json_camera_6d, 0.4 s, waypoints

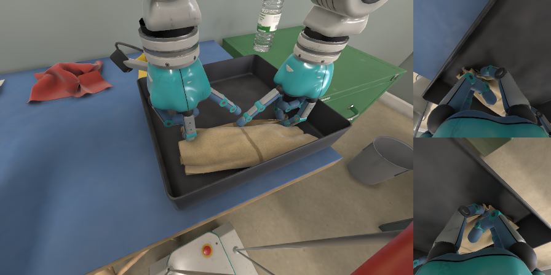R 160 -42 332, 0 63 78, 29 74 -61, 0, tips 0 -4 121, -17 0 79, 0 10 124, -98 0 107. L -36 -13 277, 1 63 78, -36 -72 59, 0, tips 0 5 122, -17 0 79, 0 -8 122, -98 0 107. Base. Head -26 52. Camera 253, 0 -62 -78
{"right": {"position": [0.160, -0.042, 0.332], "rotation": [0.957, -0.226, 0.181, 0.289, 0.741, -0.606], "gripper": 0.000, "thumb": [0.000, -0.004, 0.121], "index": [-0.017, 0.000, 0.079], "middle": [0.000, 0.010, 0.124], "ring": [-0.098, 0.000, 0.107]}, "left": {"position": [-0.036, -0.013, 0.277], "rotation": [-0.933, 0.286, -0.217, -0.359, -0.725, 0.588], "gripper": 0.000, "thumb": [0.000, 0.005, 0.122], "index": [-0.017, 0.000, 0.079], "middle": [0.000, -0.008, 0.122], "ring": [-0.098, 0.000, 0.107]}, "base": [0.000, 0.000, 0.000], "head": [-0.450, 0.901]}

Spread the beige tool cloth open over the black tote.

{"right": {"position": [0.157, -0.050, 0.327], "rotation": [0.957, -0.226, 0.180, 0.289, 0.743, -0.604], "gripper": 0.000, "thumb": [0.000, -0.001, 0.119], "index": [-0.017, 0.000, 0.079], "middle": [0.000, 0.004, 0.121], "ring": [-0.098, 0.000, 0.106]}, "left": {"position": [-0.037, -0.013, 0.277], "rotation": [-0.933, 0.286, -0.217, -0.359, -0.725, 0.588], "gripper": 0.000, "thumb": [0.000, 0.003, 0.120], "index": [-0.017, 0.000, 0.080], "middle": [0.000, 0.003, 0.115], "ring": [-0.098, 0.000, 0.106]}, "base": [0.000, 0.000, 0.000], "head": [-0.450, 0.901]}
